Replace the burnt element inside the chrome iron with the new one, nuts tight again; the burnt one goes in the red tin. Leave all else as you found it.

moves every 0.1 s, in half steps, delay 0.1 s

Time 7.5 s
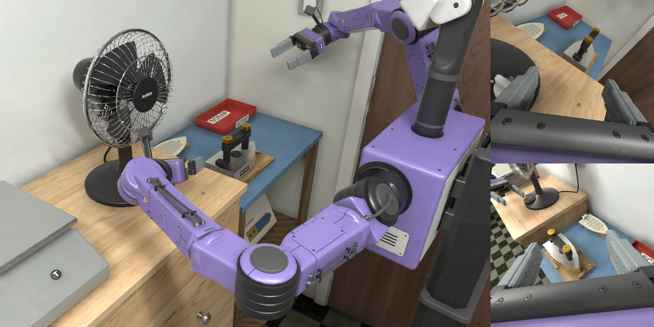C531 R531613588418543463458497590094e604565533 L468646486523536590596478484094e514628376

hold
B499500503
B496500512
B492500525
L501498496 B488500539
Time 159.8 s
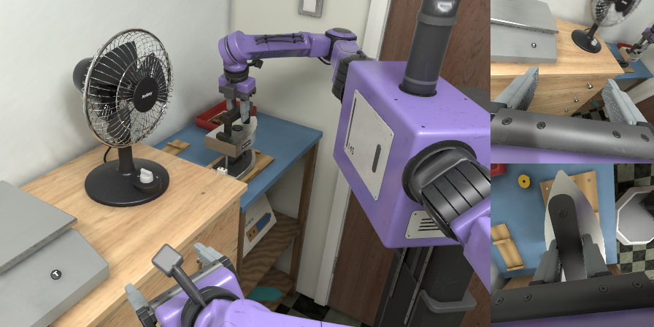C531 R502648557508599515586500448032e573599585 L479614365453536581580478556094e588596318

R502520500
R502522500
R500522500
R500522500
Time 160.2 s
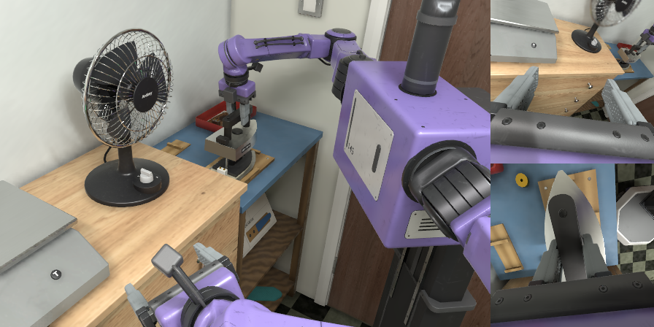C531 R502651557509599515586500448032e573599585 L478614365454536581580478556094e588596318

R500518498
R500512498
R500506498
hold
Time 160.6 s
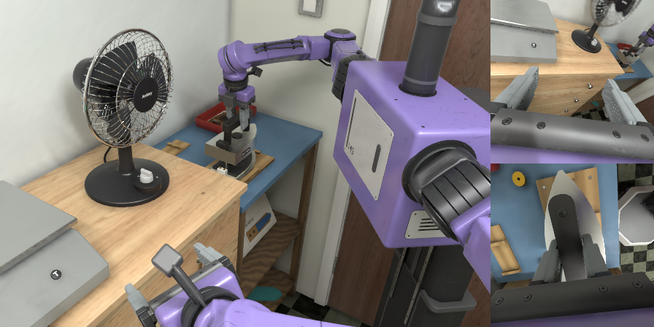C531 R502655557509599515586500448032e573600585 L478614365453536581580478556094e588596318

hold
hold
R502508500
R502520500
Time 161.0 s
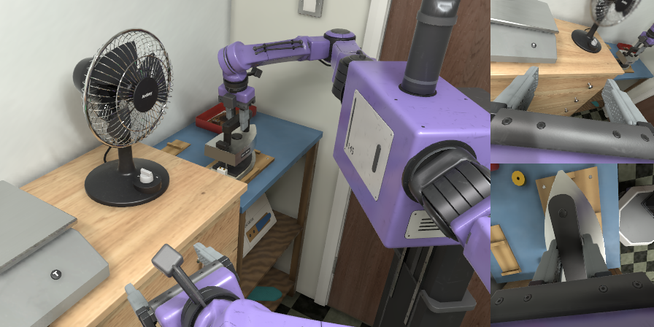C531 R502655557508599515586500448032e573600585 L478614365453536581580478556094e588596318

R502536500
R500550500
R500556500
R500556500
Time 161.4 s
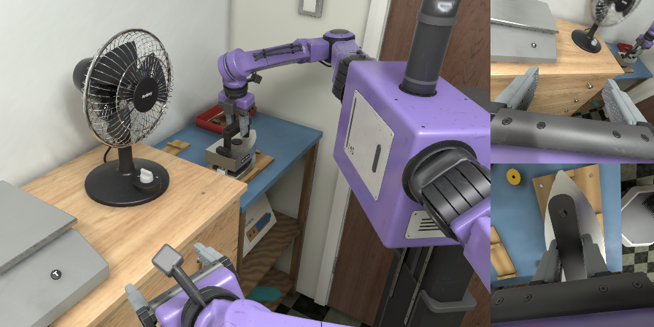C531 R502661557509599515586500448032e573600585 L479614365453536581580478556094e588596318

R500548500
R500538500
R500526500
R500518500
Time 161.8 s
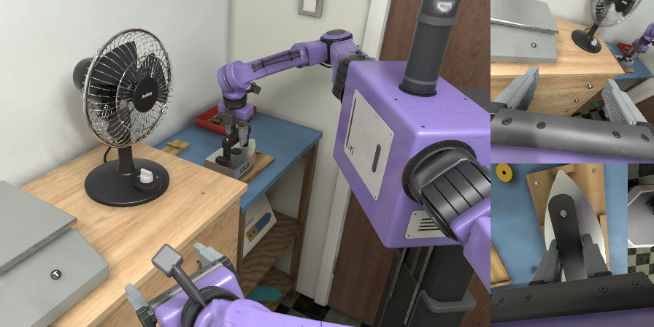C531 R502669557509599515586500448032e572600585 L478614365453536581580478556094e588596318

hold
R502504500500500500524
R502502500
hold
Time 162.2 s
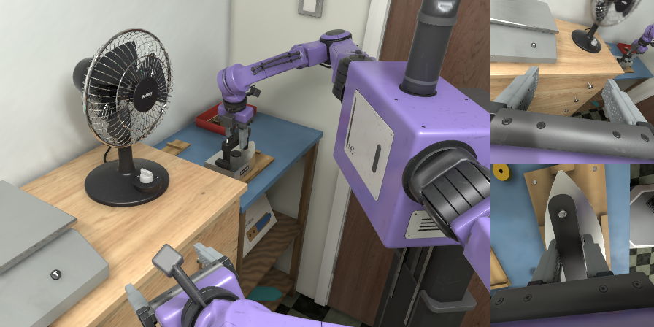C531 R502670557508599515586501448050e571600585 L479614364453536581580478556094e588596318

hold
R500500500
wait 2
R500486500
R500468500
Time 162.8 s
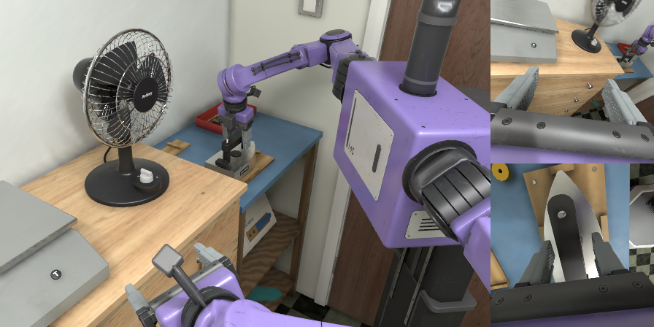C531 R502670557509599515586500448056e571600585 L479614364453536581580478556094e588596318

R500442500
R498422498500498500497
R489418496496486499500
R475424495493472497497
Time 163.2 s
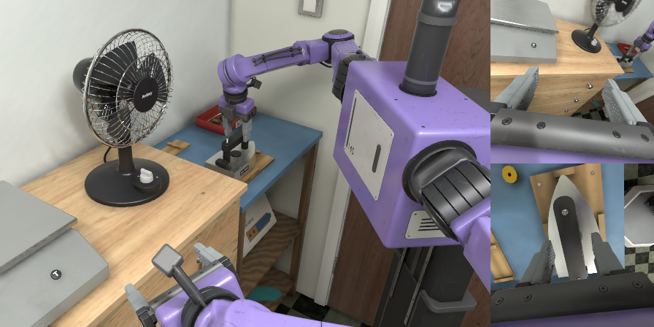C531 R502662557508599515586501449053e573600585 L479614365453536581580478556094e588596318

R449448489491456498500
R422472486489446498497
R399500480487436498500
R386522477487430498497
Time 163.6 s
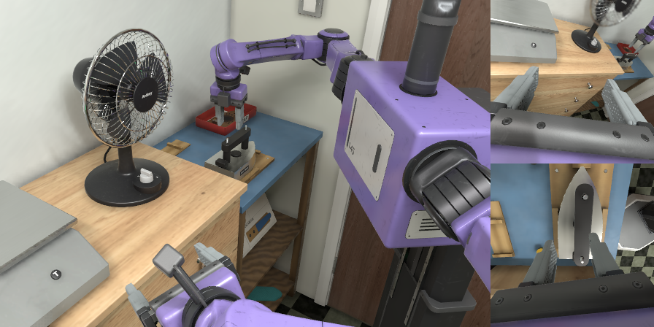C531 R494654555507599512595497469049e568600585 L479614364453536581580478556094e588596318

R384540477487428498500
R390556478488428500500
R403576482488426502500
R417592483489426504500
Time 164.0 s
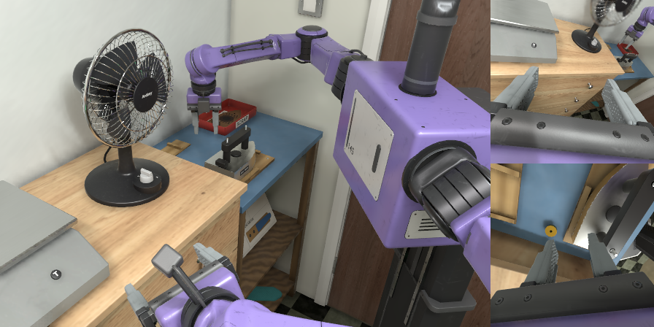C531 R477660552505600507600495507046e552598583 L478614364453536581580478556094e588596318

R437604487489428506500
R455606490491432506500
R475590495493444505500
R487568498495458505500
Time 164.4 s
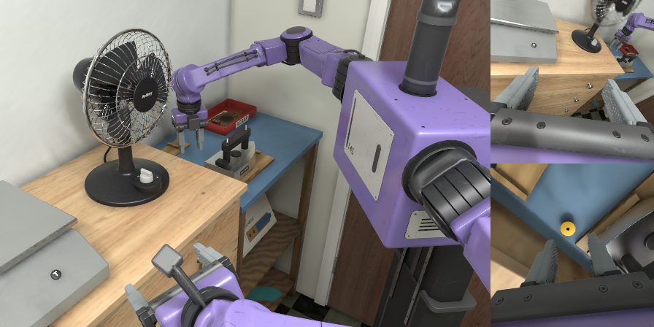C531 R467675550502600502590497544046e542598579 L478614364453536581580478556094e588596318

R494542499
R500522500
hold
hold
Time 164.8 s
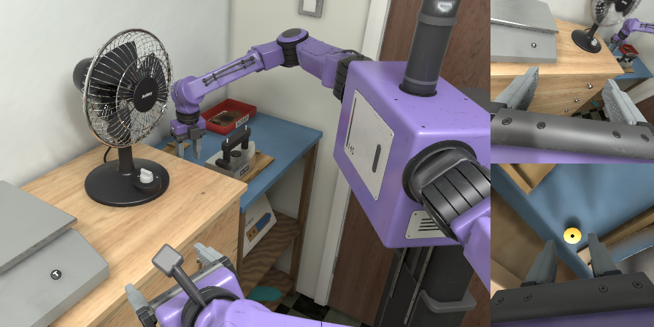C531 R466682550500600500583500556046e540600578 L479614365453536581580478556094e588596318

hold
hold
R500514500
R500528500500500500497e495510497
R500542500e489516494
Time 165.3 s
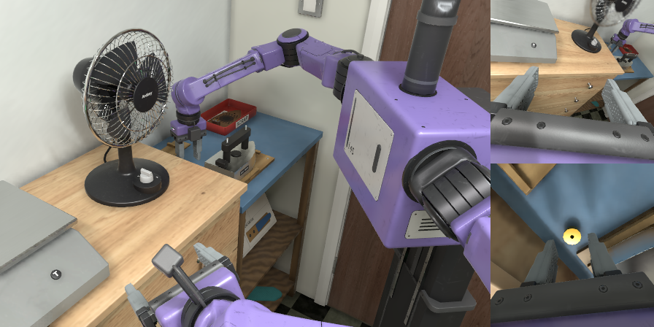C531 R466683550500600500583500556044e540600578 L479614364453536581580478556094e588596318

R498548500
R500546500
R500540500
R500528500
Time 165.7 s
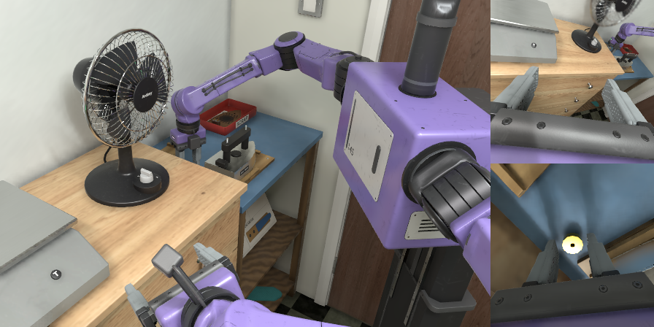C531 R466690550500600500583500556043e538602578 L478614365453536581580478556094e588596318

hold
hold
hold
hold
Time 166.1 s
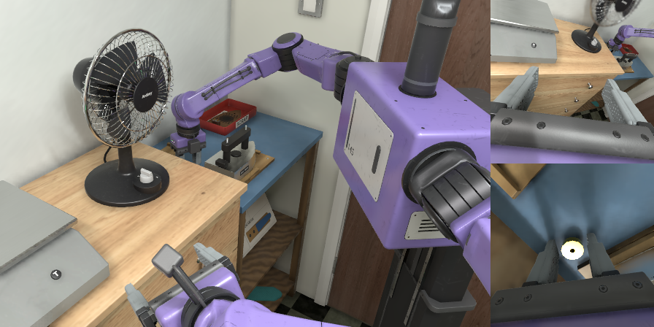C531 R466692550500600500583500556043e537603577 L479614364453536581580478556094e588596318

R502500500500500500460
R502500500500500500460
R500500500500500500469
hold
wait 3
